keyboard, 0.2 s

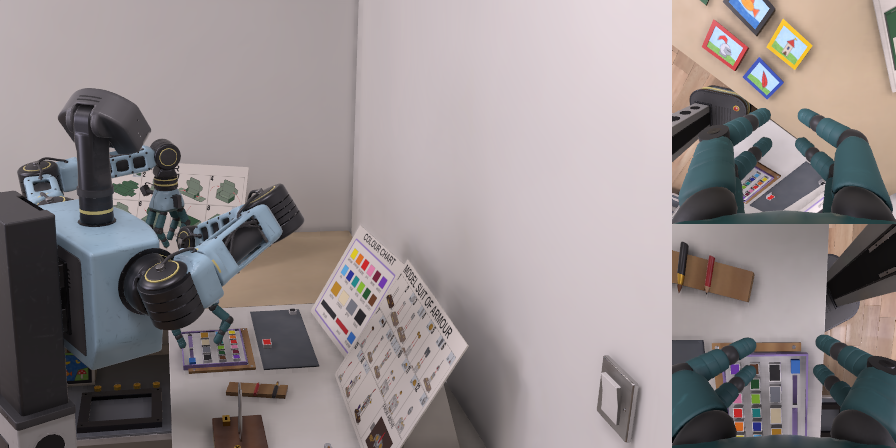R -270 861 1802, 5 96 -27, -98 0 -19, 57, tips 19 -34 118, 19 39 124, -19 41 125, -19 -39 124. L -408 766 2208, 0 100 0, 63 0 78, 27, tips 19 22 131, 19 -22 131, -19 -21 131, -19 21 131. Base. Camera 931, 1 31 95, 100 -2 0

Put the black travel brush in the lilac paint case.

R> d15 s10 k2 e1 x21 thumb 0 5 -3 index 0 -7 -5 middle 0 -8 -6 ring 0 7 -5
